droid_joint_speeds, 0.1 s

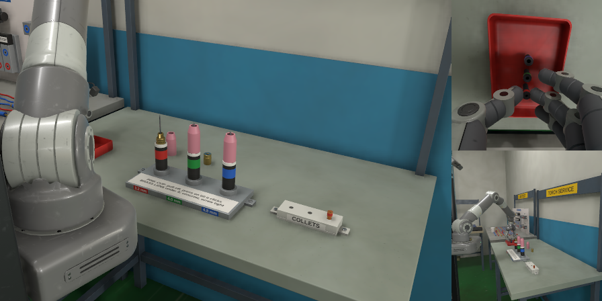R joints -48 47 13 78 -29 68 -149, 416 539 53, -4 -2 -100, -97 -22 4, 8, tips 0 -17 175, 30 25 178, 0 14 178, -30 25 178. Torso joints 715. Camera -243 -601 570, 70 58 -41, 65 -76 3

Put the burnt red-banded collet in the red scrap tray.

[0.02, 0.00, 0.01, 0.02, 0.00, -0.02, 0.01, 1.00, 0.000, 0.000, 0.000, 0.000, 0.000, 0.000, 0.000, 0.000, 0.000, 0.000, 0.000, 0.000, -0.007]
